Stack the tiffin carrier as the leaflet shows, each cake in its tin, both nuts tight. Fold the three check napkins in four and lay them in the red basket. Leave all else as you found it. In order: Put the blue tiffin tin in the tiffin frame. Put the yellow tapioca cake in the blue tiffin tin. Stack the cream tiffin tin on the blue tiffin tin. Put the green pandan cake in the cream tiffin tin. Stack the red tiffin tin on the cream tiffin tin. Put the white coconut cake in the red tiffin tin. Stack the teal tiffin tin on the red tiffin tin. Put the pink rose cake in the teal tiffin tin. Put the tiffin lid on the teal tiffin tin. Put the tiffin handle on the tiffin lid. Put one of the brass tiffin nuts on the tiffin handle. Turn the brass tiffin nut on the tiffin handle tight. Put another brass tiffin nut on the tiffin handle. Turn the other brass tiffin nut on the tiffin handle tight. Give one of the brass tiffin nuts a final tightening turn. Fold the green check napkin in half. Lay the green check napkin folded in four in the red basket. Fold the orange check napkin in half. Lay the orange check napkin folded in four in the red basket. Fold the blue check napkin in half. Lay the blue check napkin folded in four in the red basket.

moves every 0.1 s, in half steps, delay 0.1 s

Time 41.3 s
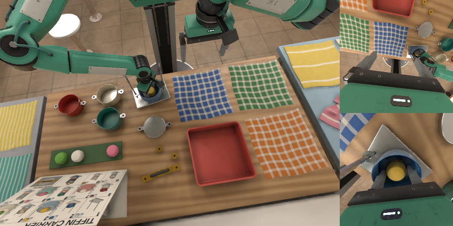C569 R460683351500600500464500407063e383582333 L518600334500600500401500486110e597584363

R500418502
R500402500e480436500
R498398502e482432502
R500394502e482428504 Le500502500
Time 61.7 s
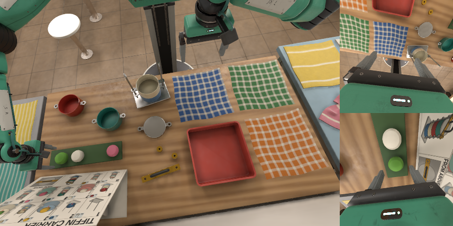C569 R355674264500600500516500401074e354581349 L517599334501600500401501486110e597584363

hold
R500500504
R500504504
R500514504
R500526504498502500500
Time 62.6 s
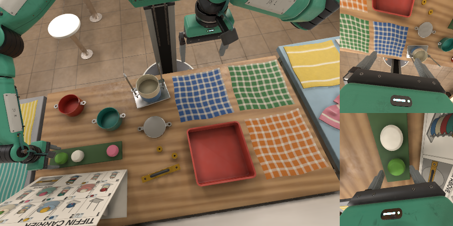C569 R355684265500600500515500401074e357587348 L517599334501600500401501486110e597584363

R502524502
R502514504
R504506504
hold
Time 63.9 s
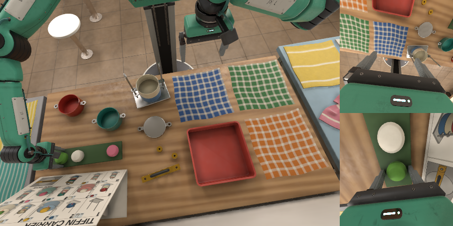C569 R355689265500600500515500401068e359590348 L517599334501600500401501486110e597584363

hold
R502496504500500502497
R502496502
R502496502500500500497
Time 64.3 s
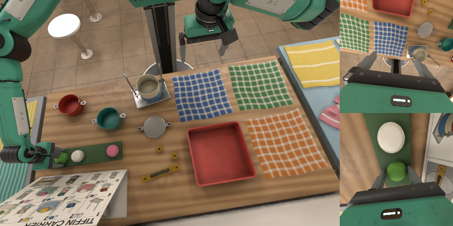C569 R355689265500600500516500401062e359590348 L517599334501600500401501486110e597584363

hold
R502498504500500500497
hold
R502496504500500500497
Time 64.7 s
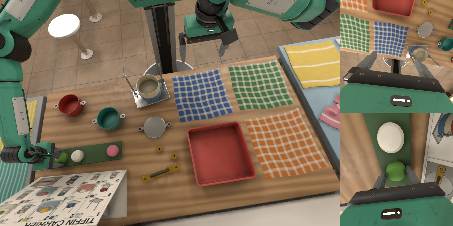C569 R355689265500600500515500401056e359590348 L517599334501600500401501486110e597584363

hold
hold
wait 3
R502482502
R502466502
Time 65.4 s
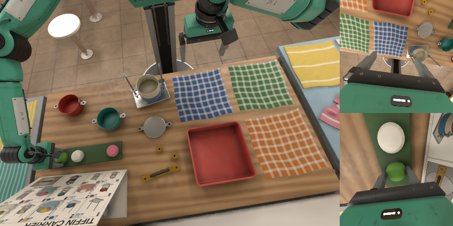C569 R355688265500600500515500401055e359589348 L517599334501600500401501486110e597584363

R506440504
R518420510e472444510
R538418521
R560430531
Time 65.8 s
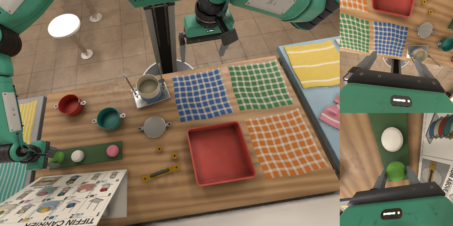C569 R357676266500600500515500401055e352579351 L517599334501600500401501486110e597584363

R579452539
R587468543500502500500
R591480547500506500500
R593480547500510498500
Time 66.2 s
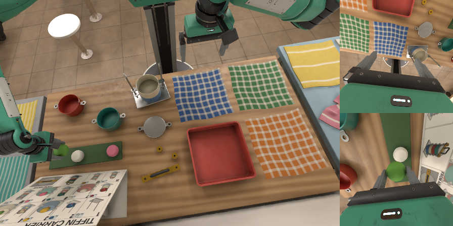C569 R373667273499600499515500401055e347572355 L518599334500600500401501486110e597584363

R591480547500514498500
R591478547500516500500
R591478545500518500500e510484490
R593478545502520498500e516484484
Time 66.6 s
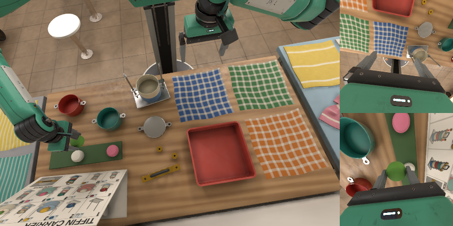C569 R393663284499600499503499400055e347569355 L517599334501600500401501486110e597584363

R591480547502520498500
R591480547500520500500
R591480547500520500500
R593480547500520500500
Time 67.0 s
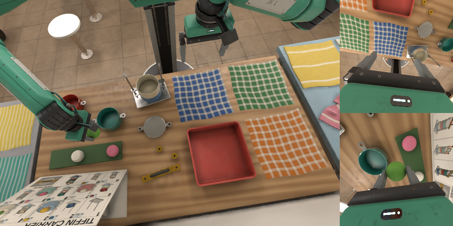C569 R409660292499600499490499401055e350567352 L517599334501600500401501486110e597584363

R591480545500522500500e532492472
R591480545500522500500e538490469
R591480547500520498500e542494467
R591480547500518498500e544498467
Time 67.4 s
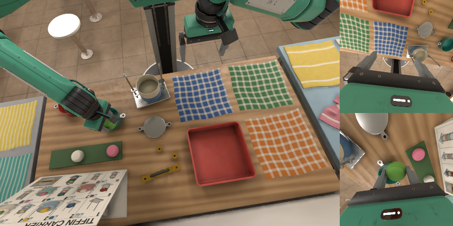C569 R428656301499600499475499403055e357565346 L517599334501600500401501486110e597584363

R591480547500516500500e550494465
R589480547500512500500
R589480549502508500500
R585480553
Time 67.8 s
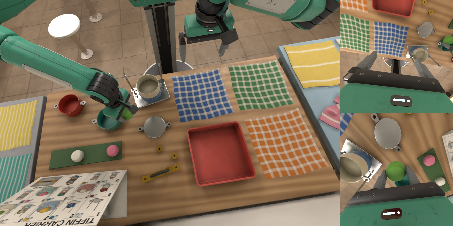C569 R446653310499600499465499406055e367564339 L518600334500600500401501486110e597584363

R579482563500502500500
R567482573e546496477
R547486585e536492484
R527490596e516498492
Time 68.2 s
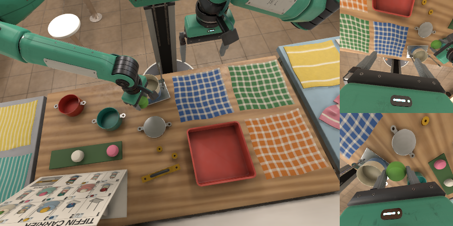C569 R462649323499600499463499407055e376563335 L518600334500600500401500486110e597585362

R503492600
R487502600
R481512590e490512502
R481530582e496518500
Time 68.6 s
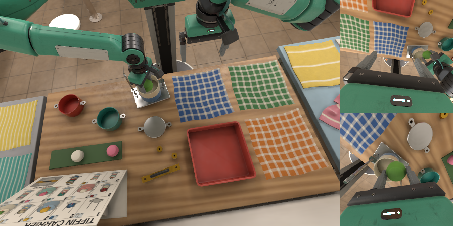C569 R461650345499600499463499407055e375565335 L518599334500600500401500486110e597584363

R489550550
R496564522502500500500
R500550504
R500532502
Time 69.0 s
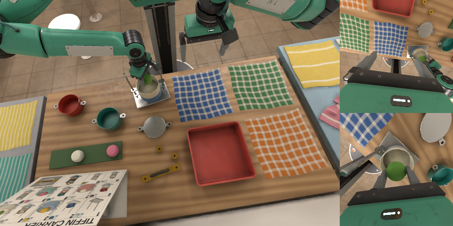C569 R460660352500600500463500407055e376572334 L518599334500600500401500486110e597584363

R500514502
R500504502
hold
hold
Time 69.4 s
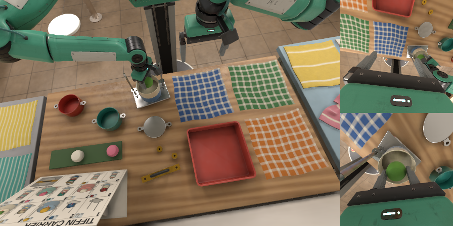C569 R460663352500600500463500407055e377573334 L518599334500600500401500486110e597584363

hold
hold
R498498502
hold
R498500502
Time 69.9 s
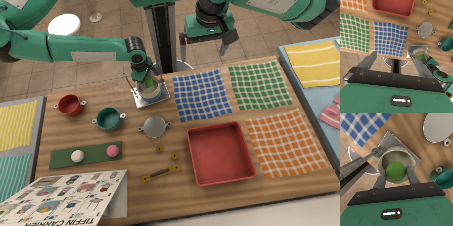C569 R460663352500600500463500407055e376573335 L518599334500600500401500486110e597584363

hold
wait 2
R500500502
R500504502
R500508502
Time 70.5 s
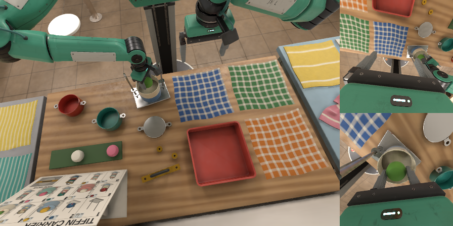C569 R460664352500600500463500407055e376574335 L518599334500600500401500486110e597584363

R500510502
R502510502
R502510502
R500510502
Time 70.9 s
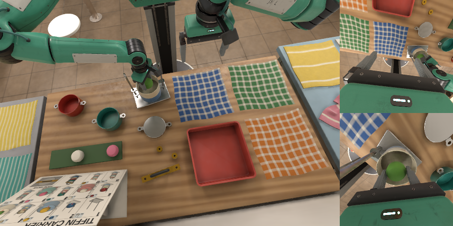C569 R460666352500600500463500407055e377576334 L518599334500600500401500486110e597584363

R500510502
R500508502
R500508502
R500510502
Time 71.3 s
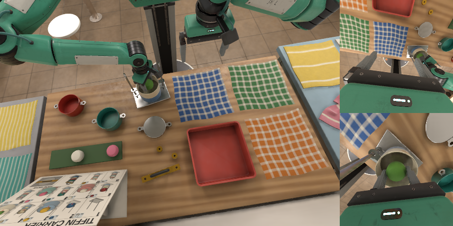C569 R460668351500600500463500407055e377577335 L518599334500600500401500486110e597584363

R500510502
R500510502e506502498
R500510502
R500510502
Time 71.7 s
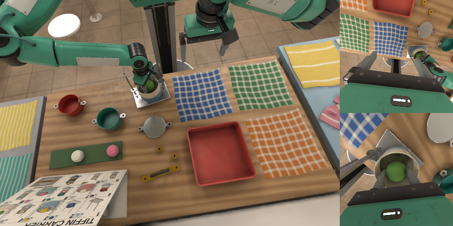C569 R460671351500600500463500407055e378578334 L518599334500600500401500486110e597584363

R500510502
R500508502
R500508502
R500510502
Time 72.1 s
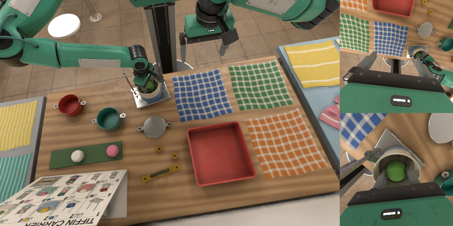C569 R460673351500600500463500407055e378580334 L518599334500600500401500486110e597584363

R500510502
R500510502
R500510502
R498508502
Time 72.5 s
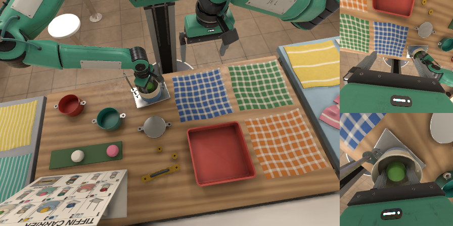C569 R460675351500600500463500407055e379581334 L518599334500600500401500486110e597584363

R500498502
hold
hold
hold
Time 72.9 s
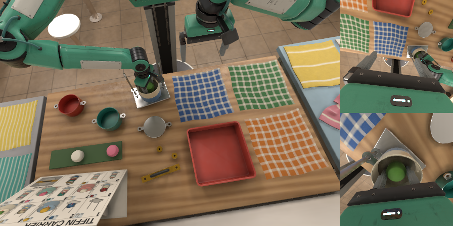C569 R460675351500600500463500407055e379581335 L518600334500600500401500486110e597584363

hold
hold
R498498502500500500508
hold
